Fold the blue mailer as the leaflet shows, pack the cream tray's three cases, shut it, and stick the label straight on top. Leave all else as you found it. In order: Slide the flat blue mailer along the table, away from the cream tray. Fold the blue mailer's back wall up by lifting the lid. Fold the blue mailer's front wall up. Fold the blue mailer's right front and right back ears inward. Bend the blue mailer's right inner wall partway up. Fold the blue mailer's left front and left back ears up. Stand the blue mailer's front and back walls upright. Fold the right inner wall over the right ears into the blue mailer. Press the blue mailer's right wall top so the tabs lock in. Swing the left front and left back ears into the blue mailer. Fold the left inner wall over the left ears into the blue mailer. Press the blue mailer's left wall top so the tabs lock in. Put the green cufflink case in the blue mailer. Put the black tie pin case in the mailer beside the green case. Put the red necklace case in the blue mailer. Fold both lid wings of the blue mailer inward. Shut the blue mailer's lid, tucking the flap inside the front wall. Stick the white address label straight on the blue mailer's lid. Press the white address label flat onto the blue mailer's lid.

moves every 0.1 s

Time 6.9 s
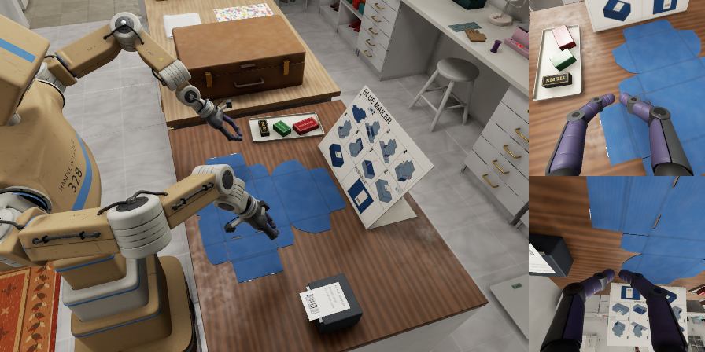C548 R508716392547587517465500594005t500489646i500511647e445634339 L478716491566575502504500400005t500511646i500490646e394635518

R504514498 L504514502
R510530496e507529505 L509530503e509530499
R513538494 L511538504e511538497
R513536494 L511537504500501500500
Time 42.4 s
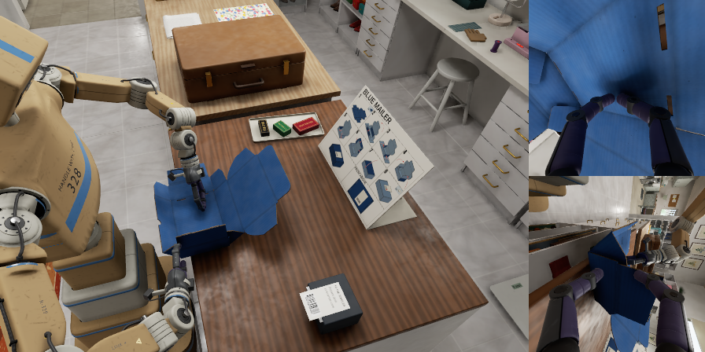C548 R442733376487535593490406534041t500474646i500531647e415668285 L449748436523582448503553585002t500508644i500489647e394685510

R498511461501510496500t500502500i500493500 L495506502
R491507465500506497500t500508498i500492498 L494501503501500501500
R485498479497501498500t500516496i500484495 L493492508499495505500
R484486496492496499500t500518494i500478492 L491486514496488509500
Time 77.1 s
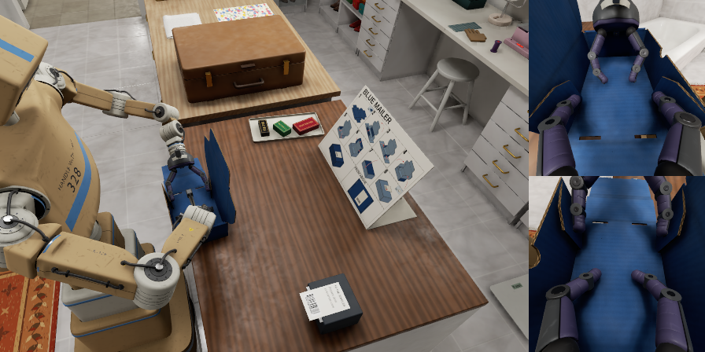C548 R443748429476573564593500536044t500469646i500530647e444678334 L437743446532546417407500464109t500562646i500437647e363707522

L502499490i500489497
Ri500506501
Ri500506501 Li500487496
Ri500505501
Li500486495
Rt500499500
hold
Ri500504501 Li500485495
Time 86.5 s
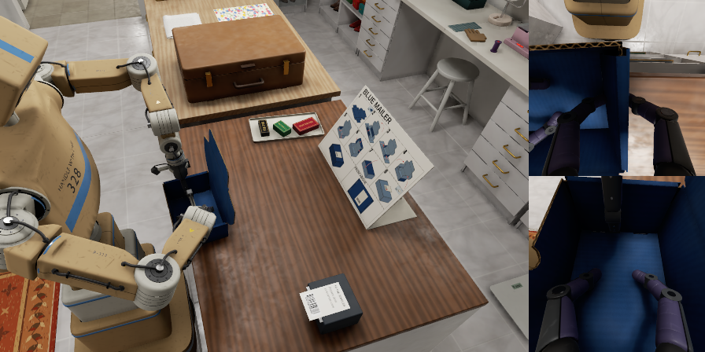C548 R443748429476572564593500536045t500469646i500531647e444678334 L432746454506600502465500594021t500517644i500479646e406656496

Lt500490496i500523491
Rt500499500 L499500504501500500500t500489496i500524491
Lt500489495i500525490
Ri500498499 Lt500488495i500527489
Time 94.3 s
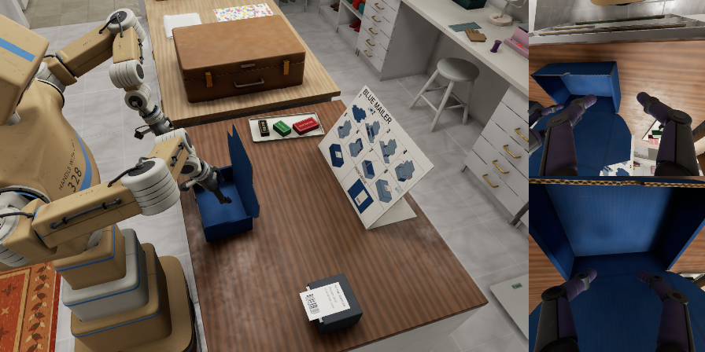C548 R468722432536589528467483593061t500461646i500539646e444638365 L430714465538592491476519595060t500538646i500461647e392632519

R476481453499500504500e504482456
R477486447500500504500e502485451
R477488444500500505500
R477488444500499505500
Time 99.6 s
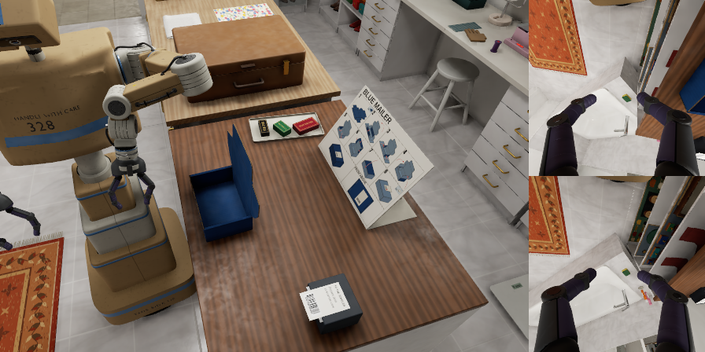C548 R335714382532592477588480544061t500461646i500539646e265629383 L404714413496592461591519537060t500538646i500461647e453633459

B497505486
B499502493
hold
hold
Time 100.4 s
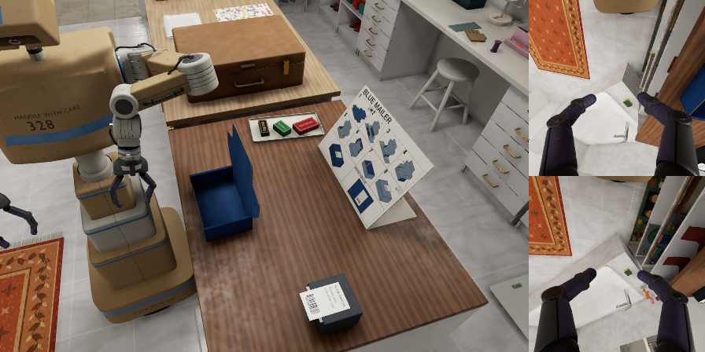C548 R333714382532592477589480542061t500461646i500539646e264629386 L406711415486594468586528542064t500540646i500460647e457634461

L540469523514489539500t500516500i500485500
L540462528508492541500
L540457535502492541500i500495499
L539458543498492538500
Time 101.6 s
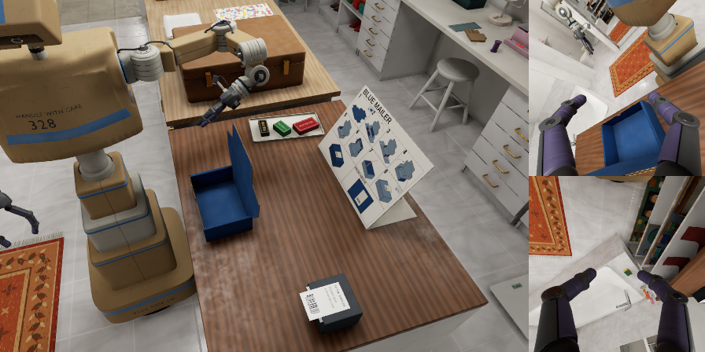C548 R334713383531592477589480542061t500461646i500539646e263630386 L453689477426547451493566574092t500555646i500446647e466653551

L529510534513490502500e497466499
L533512534513490500500e500464492
L538516536514489497500e503464484
L542518537515488494500e504466480
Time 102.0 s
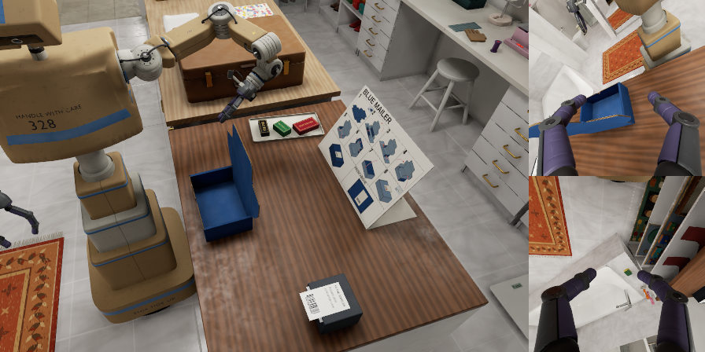C548 R334713383531592477589481542061t500461646i500539646e263630386 L468695491435557450480552583092t500555646i500446647e465639550

L548523542518487491500e503465477
L550526544520487488500e503474479
L551528548522487486500
L550528548523486484500
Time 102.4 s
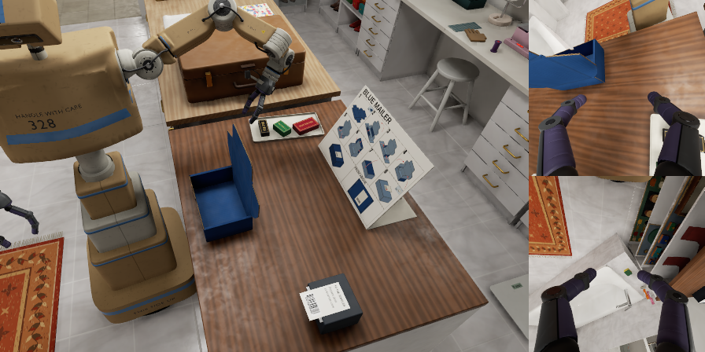C548 R334714383531592477589480542061t500461646i500539646e263629386 L490708510454579459471531591092t500555646i500446647e466629541

L550529550526484482500
L548528548527482482500
L545524544526480482500
L541520539524480482500
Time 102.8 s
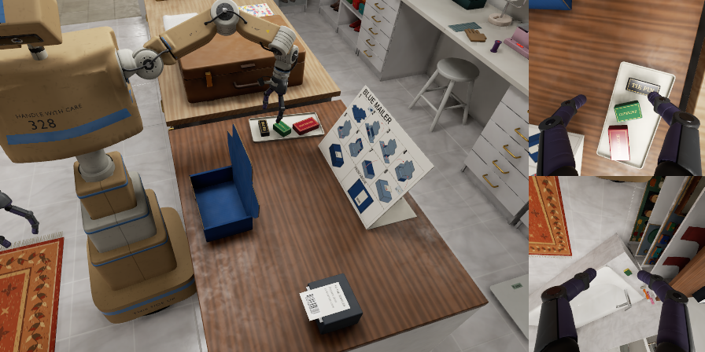C548 R334714383531592477589481542061t500461646i500539646e263629386 L508718527480596480455509589092t500555646i500446647e468632541

L531514530519483485500
L523508521514486488500
L514504512509491492500
L507502507505495495500
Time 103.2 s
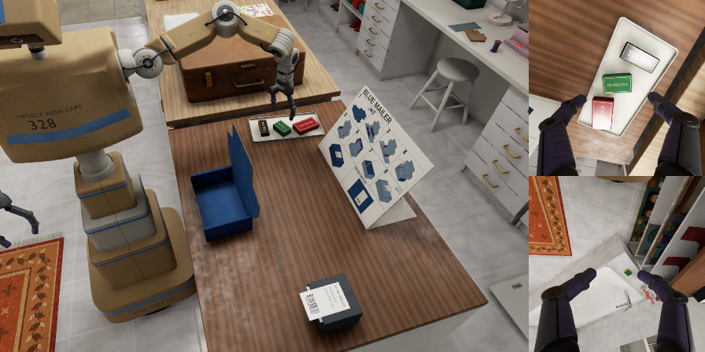C548 R334714383531592477589480542061t500461646i500539646e263629386 L519723537498600498438500579092t500555646i500446647e468635542

hold
hold
L499498501
hold
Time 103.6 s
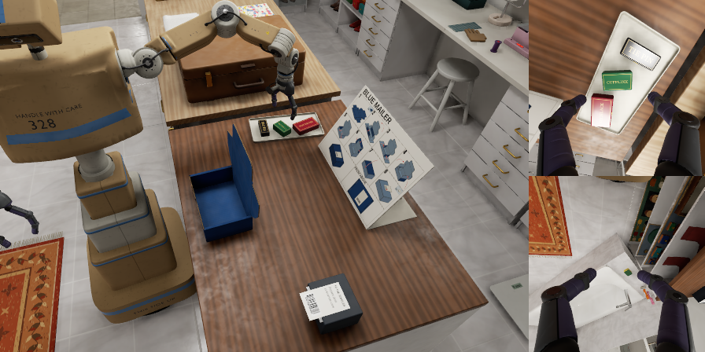C548 R334714383531592477589481542061t500461646i500539646e263629386 L520724538500600500437500578092t500555646i500446647e468635543

hold
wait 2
L497498500
L496498500
L497498500
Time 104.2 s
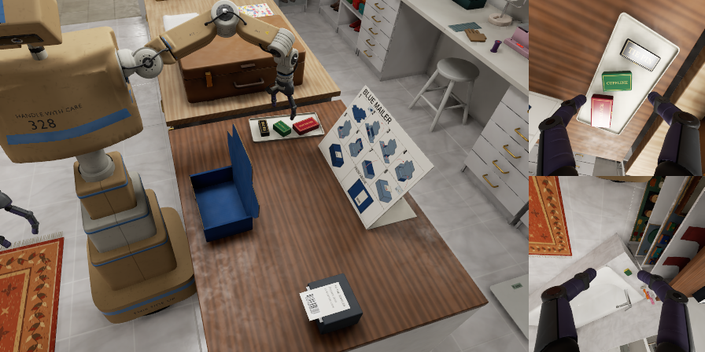C548 R334714383531592477589481542061t500461646i500539646e263629386 L519724538500600500437500578092t500555646i500446647e467635543

hold
hold
L498514501
L498529502
L499532503
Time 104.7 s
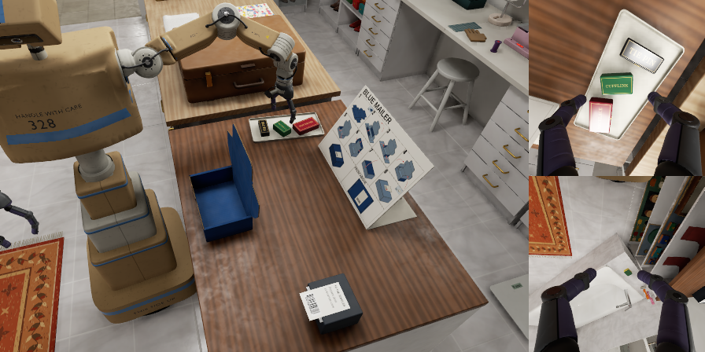C548 R334714383531592477589480542061t500461646i500539646e263629386 L519728538500600500437500578092t500555646i500446647e468638543

L499529502500501499500t500495500i500505500
L499523501i500506501
L499518501i500504500
L498515501t500498500i500505500
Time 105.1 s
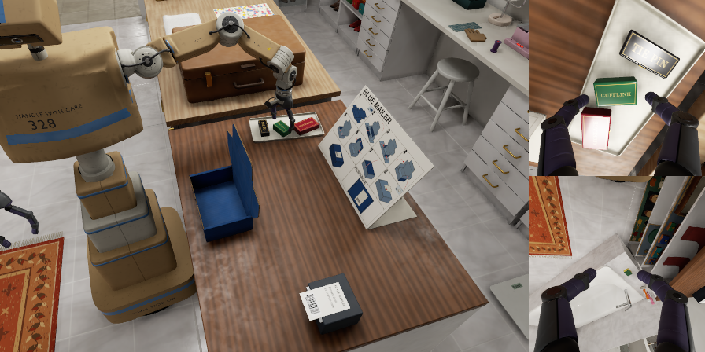C548 R334714383531592477589480542061t500461646i500539646e263629386 L520741538500600500438500578083t500550646i500451647e470644542

L498513501i500500499
L499508500t500499500i500506500
Lt500500499i500498500
L498498501i500498500
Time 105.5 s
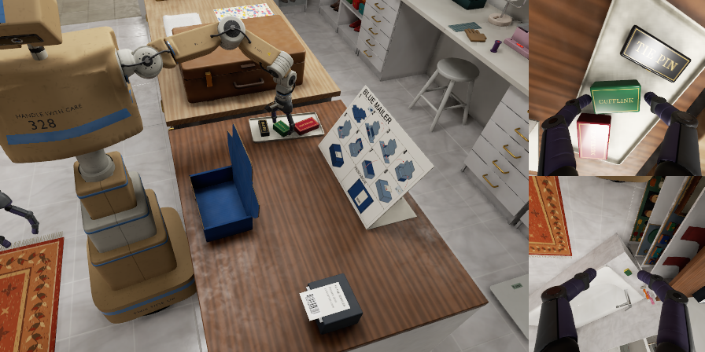C548 R334714383531592477589481542061t500461646i500539646e263629386 L520745538500600500438500578079t500549646i500454647e471646542

Lt500495500i500505500
Lt500488500i500510500
Lt500497500i500505500
Lt500493500i500511499
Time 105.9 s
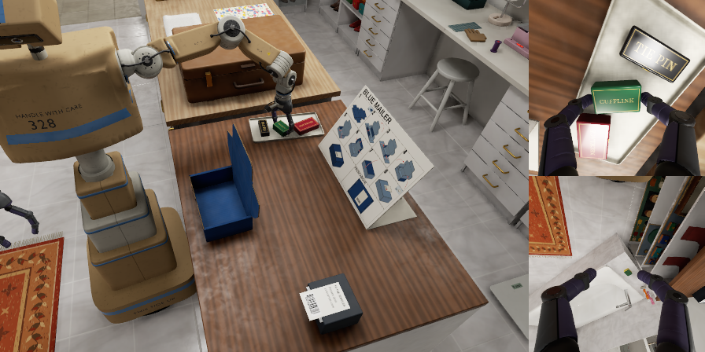C548 R334714383531592477589481542061t500461646i500539646e263629386 L520745538500600500438500578069t500543646i500458647e471646542

Lt500490499i500517498
Lt500488499
Lt500487499i500517498
Lt500486498i500517497
hold
Lt500487498i500518497
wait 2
L499482500
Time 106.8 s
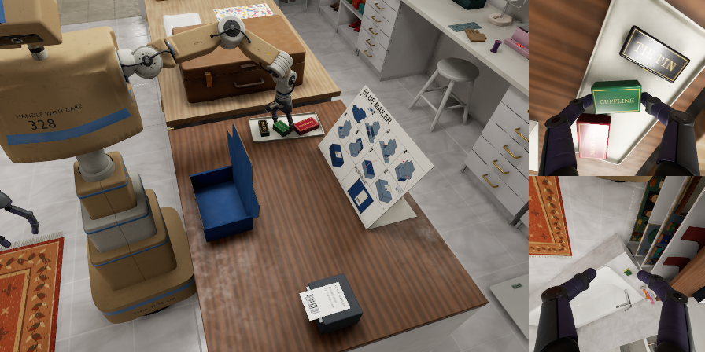C548 R334714383531592477589481542061t500461646i500539646e263629386 L520745538500600500438500578065t500541646i500460646e471646542

L499465500
L499453499
L499450495498501500500
L503454483494502499500
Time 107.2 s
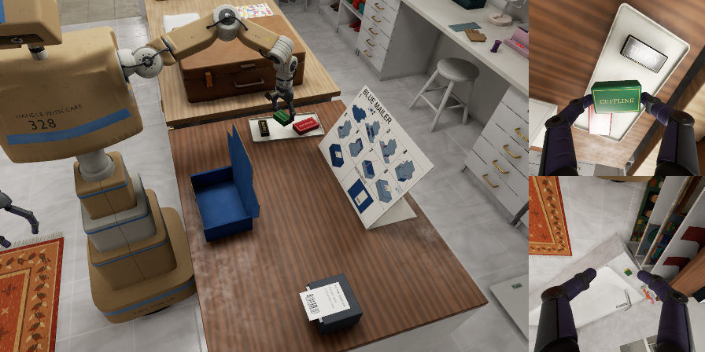C548 R334714383531592477589481542061t500461646i500539646e263629386 L520728537501600499438501579065t500541646i500460646e468637544

L508464468490504497500
L514477452484506495500
L517487439480507494500
L518490430478508492500
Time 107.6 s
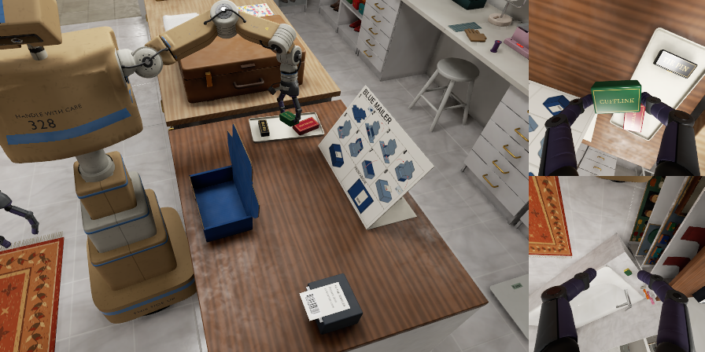C548 R334714383531592477589481542061t500461646i500539646e263629386 L526717517506597478445522581065t500541646i500460646e468636543

L516491429478507491500
L513492426478506491500
L510496425480504491500
L505499425483503492500
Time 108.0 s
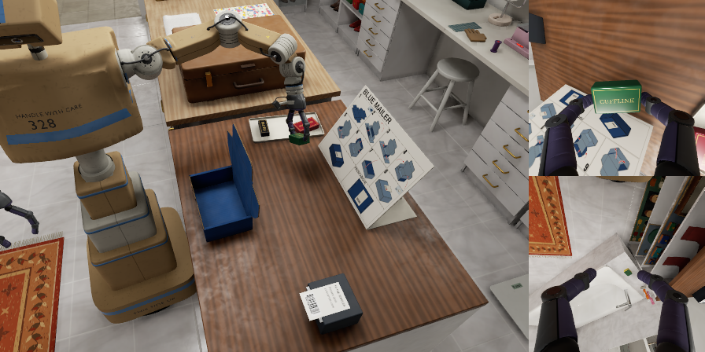C548 R334714383531592477589481542061t500461646i500539646e263629386 L532715490513587453455548576065t500541646i500460646e470644542

L501499424486502493500
L497497423489502494500
L494493422491503494500
L491486425494506494500
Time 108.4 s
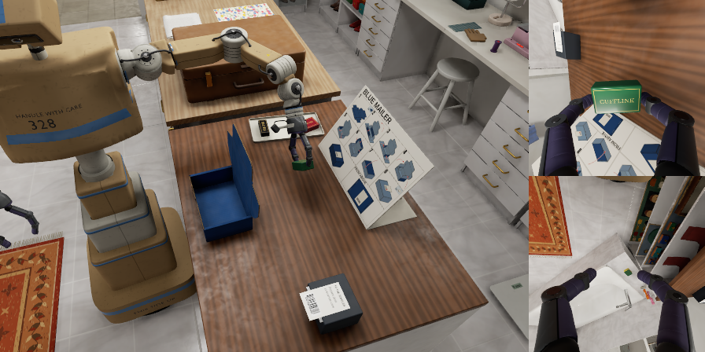C548 R334714383531592477589481542061t500461646i500539646e263629386 L533714454519575436464566566065t500541646i500460646e475654533

L488480426496508494500
L485472429498510493500
L482465434499512492500
L476460439500515492500
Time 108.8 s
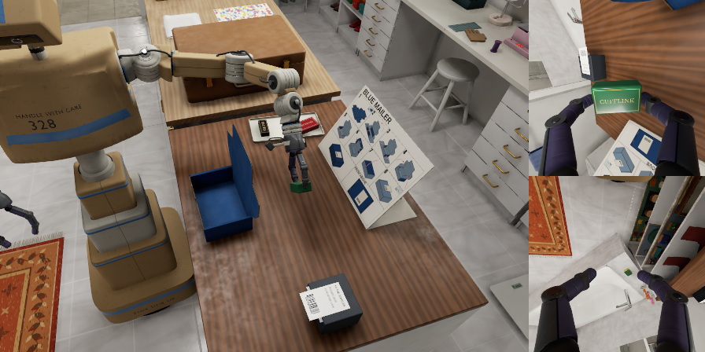C548 R334714383531592477589481542061t500461646i500539646e263629386 L527704423516571431481571568065t500541646i500460646e479660511

L469457442502517492500
L460459447504520492500
L452465454505523492500
L443477464508527492500e481465453
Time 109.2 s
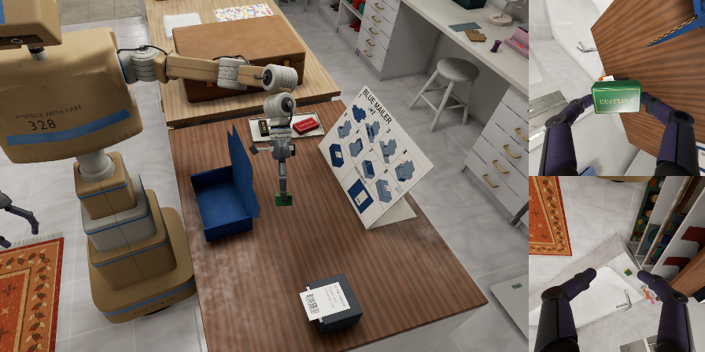C548 R334714383531592477589481542061t500461646i500539646e263629386 L512688400504573432509568573065t500541646i500460646e476650487

L436490475511529492500e480467462
L434506491514530491500e484477473
L436522506517532489500e488486482
L446535522519531488500e494490493
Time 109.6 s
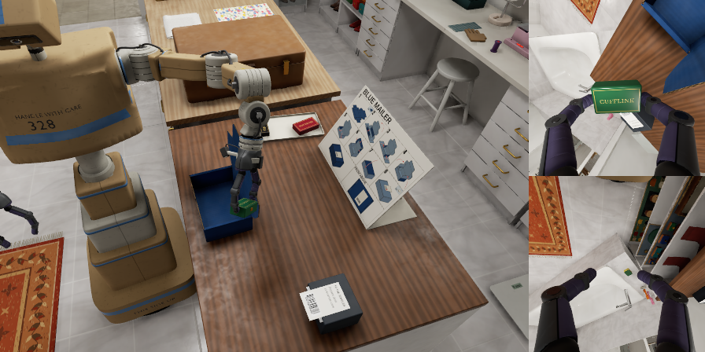C548 R334714383531592477589481542061t500461646i500539646e264629386 L488689394489584446545552573065t500541646i500460646e470640476

L454543536521530487500e497490499
L466543544520526488500e499490504
L475540547518523489500e499490505
L482534546515521491500e498488504
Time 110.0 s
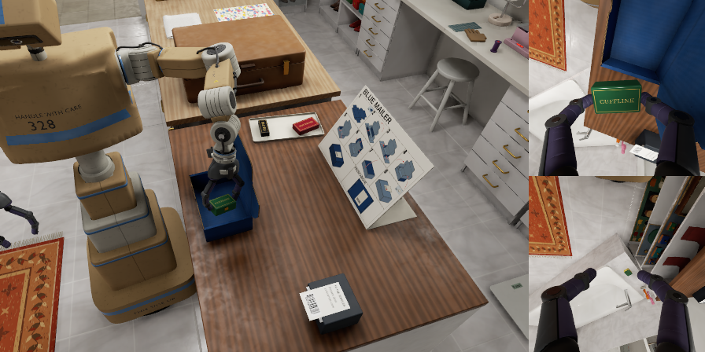C548 R334714383531592477589480542061t500461646i500539646e264629386 L470708411492598480582518554065t500541646i500460646e470635479

L488527542513518493500e498491502
L491521536511514494500e499496500
L493516530509512495500
L495510520506508497500
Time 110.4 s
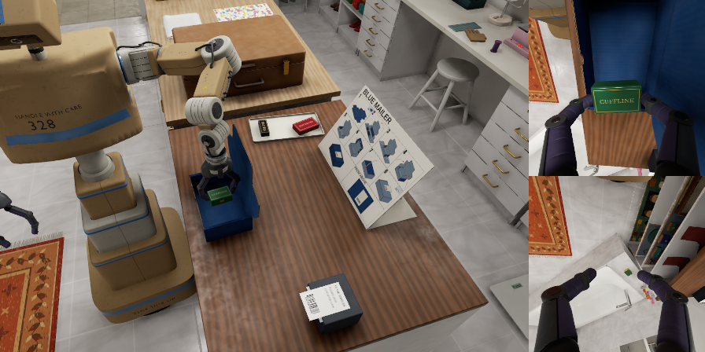C548 R334713383531592477589480542061t500461646i500539646e263629386 L467718427499600497593502536065t500541646i500460646e470633481

L497505512503504498500
hold
L499499502501500500500
hold
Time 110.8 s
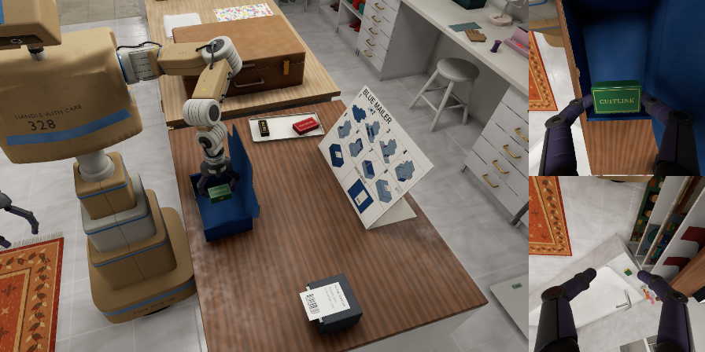C548 R334714383531592477589480542061t500461646i500539646e264629386 L466720430500600499594500533065t500541646i500460646e470634481

hold
L498515501
L497532500500501500500
L498539500
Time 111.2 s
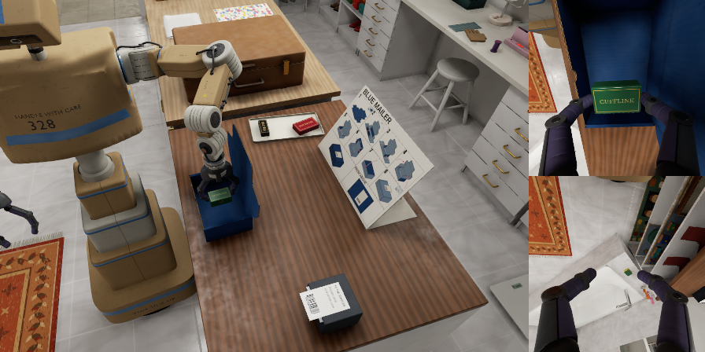C548 R333714383531592477589480542061t500461646i500539646e264629386 L466725430500600501594500533065t500541646i500460646e471637479

L499536500
L499530501
L499524501
L499518502
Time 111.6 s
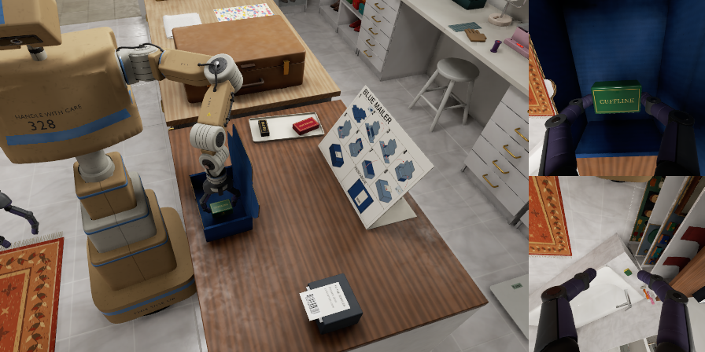C548 R334714383531592477589480542061t500461646i500539646e264629386 L466741429500600501595500532065t500541646i500460646e471645476

L499514501t500491499i500514498
L499507501t500497500i500505500
L499502501t500501500i500499500
Lt500503500i500497500
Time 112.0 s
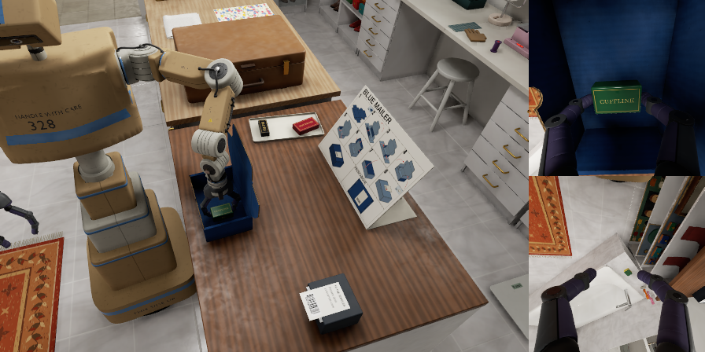C548 R334714383531592477589480542061t500461646i500539646e264629386 L466745430500600500595500532067t500542646i500459647e471648476

Lt500505500i500495500
Lt500508500i500492500
Lt500506500i500494500
Lt500503500
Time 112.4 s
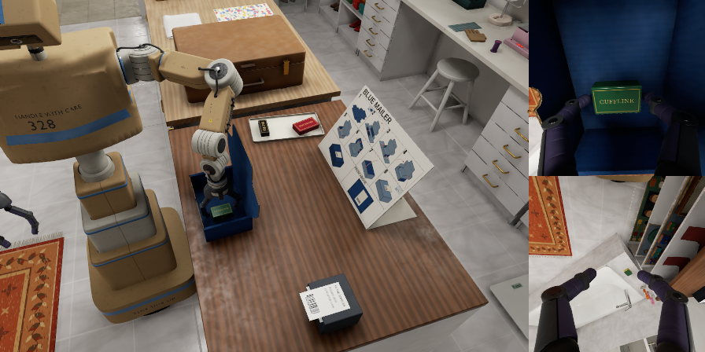C548 R334714383531592477589480542061t500461646i500539646e264629386 L466745430500600500595500532081t500550646i500452647e471648476

Li500499500
Lt500499500
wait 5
L500498501
hold
hold
hold
